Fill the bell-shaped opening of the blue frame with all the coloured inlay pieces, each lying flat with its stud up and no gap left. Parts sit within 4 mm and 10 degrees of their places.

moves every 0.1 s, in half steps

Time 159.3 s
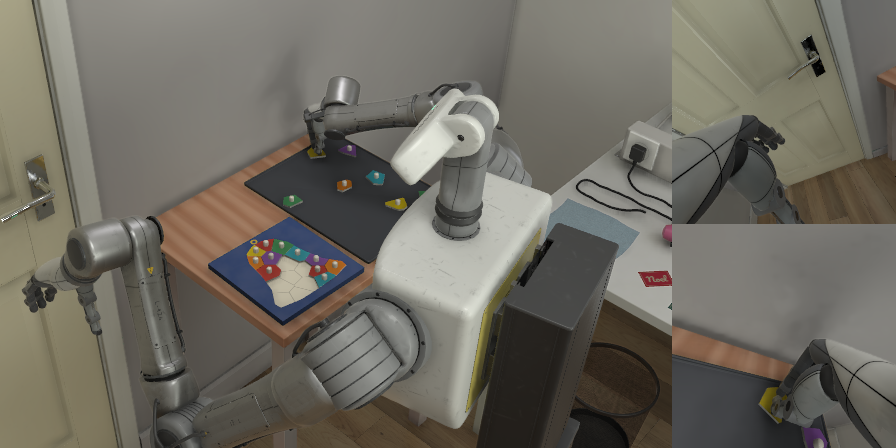C539 R499822736500600500459500591002t516535635i517558636m506547577r489544568e575744657 L396774536500600500585500448104t509510633i525388635m506387635r489387631e452793485

R498444460500484500500
R493450428500468500500e550452504
R487464400500454500500e554452502
R484482379500436500500
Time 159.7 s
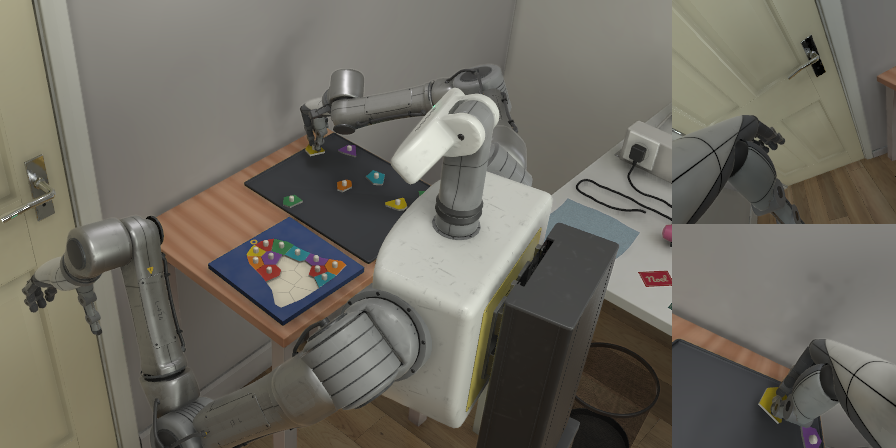C539 R498812723500600501442499581002t516535635i517558636m506547577r489544568e586735658 L396774536500600500585500448104t509510633i525388635m506387635r489387631e452793485

R484494372497424501500
R484498369497416501500
R484496369497412501500
R484498369497410501500
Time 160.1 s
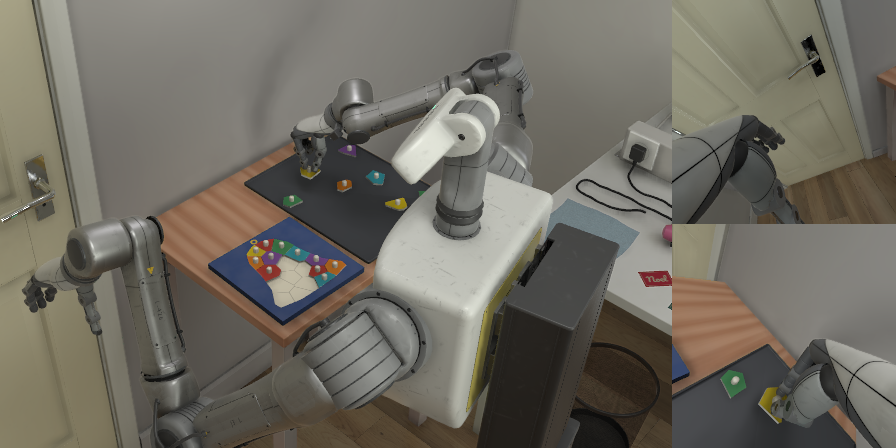C539 R494812697500600501407500537002t516535635i517558636m506547577r489544568e593727657 L396774536500600500585500448104t509510633i525388635m506387635r489387631e452793485

R482498368497410501500
R480496367498410499500
R480496367498410499500
R480496367497410501500
